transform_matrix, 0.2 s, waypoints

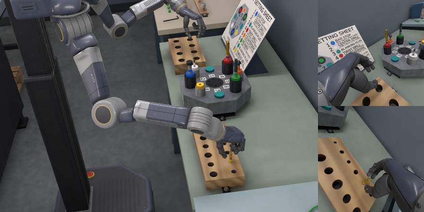R 543 -442 871, 4 2 -100, 90 43 5, 24, tips 15 27 124, 24 66 125, 6 67 125, -10 40 66, -21 39 60. L 541 288 953, -1 -48 -88, -90 39 -21, 30, tips 15 -25 124, 24 -69 125, 6 -69 125, -10 -40 66, -22 -39 60. Base. Camera 302 -1462 1820, 2 81 -58, 99 -8 -9
right matrix: -0.427 0.903 0.044 0.543 0.904 0.427 0.025 -0.442 0.004 0.051 -0.999 0.871; gripper: 0.024; thumb: 0.015 0.027 0.124; index: 0.024 0.066 0.125; middle: 0.006 0.067 0.125; ring: -0.010 0.040 0.066; little: -0.021 0.039 0.060
left matrix: -0.438 -0.899 -0.005 0.541 -0.788 0.387 -0.478 0.288 0.432 -0.205 -0.878 0.953; gripper: 0.030; thumb: 0.015 -0.025 0.124; index: 0.024 -0.069 0.125; middle: 0.006 -0.069 0.125; ring: -0.010 -0.040 0.066; little: -0.022 -0.039 0.060
base: 0.000 0.000 0.000

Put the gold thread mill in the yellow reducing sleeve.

right matrix: -0.426 0.903 0.047 0.543 0.905 0.426 0.019 -0.442 -0.002 0.050 -0.999 0.856; ring: -0.010 0.040 0.065; little: -0.021 0.039 0.059
left matrix: -0.438 -0.899 -0.005 0.541 -0.788 0.387 -0.479 0.288 0.433 -0.206 -0.878 0.953; thumb: 0.015 -0.024 0.124; index: 0.024 -0.070 0.125; middle: 0.006 -0.070 0.125; little: -0.021 -0.039 0.060
